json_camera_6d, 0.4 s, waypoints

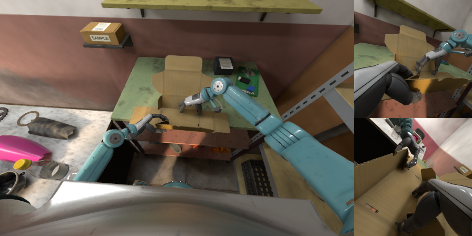R 73 -32 643, -1 53 85, -98 -17 9, 80, tips 15 0 125, 21 95 125, 4 94 125. L -61 41 573, 85 32 43, -9 88 -46, 35, tips 15 -28 124, 21 -80 125, 4 -75 125. Base. Head 4 57. Camera 1339, 0 -54 -84
{"right": {"position": [0.073, -0.032, 0.643], "rotation": [-0.197, 0.833, -0.517, -0.980, -0.174, 0.093], "gripper": 0.080, "thumb": [0.015, 0.000, 0.125], "index": [0.021, 0.095, 0.125], "middle": [0.004, 0.094, 0.125]}, "left": {"position": [-0.061, 0.041, 0.573], "rotation": [0.523, -0.353, -0.776, -0.094, 0.881, -0.464], "gripper": 0.035, "thumb": [0.015, -0.028, 0.124], "index": [0.021, -0.080, 0.125], "middle": [0.004, -0.075, 0.125]}, "base": [0.000, 0.000, 0.000], "head": [0.070, 0.998]}

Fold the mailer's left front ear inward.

{"right": {"position": [0.077, -0.019, 0.654], "rotation": [-0.202, 0.822, -0.532, -0.979, -0.171, 0.109], "gripper": 0.089, "thumb": [0.022, -0.007, 0.124], "index": [0.021, 0.095, 0.125], "middle": [0.004, 0.098, 0.126]}, "left": {"position": [-0.060, 0.037, 0.576], "rotation": [0.524, -0.353, -0.775, -0.094, 0.880, -0.465], "gripper": 0.031, "thumb": [0.015, -0.033, 0.124], "index": [0.021, -0.081, 0.125], "middle": [0.004, -0.075, 0.125]}, "base": [0.000, 0.000, 0.000], "head": [0.070, 0.998]}
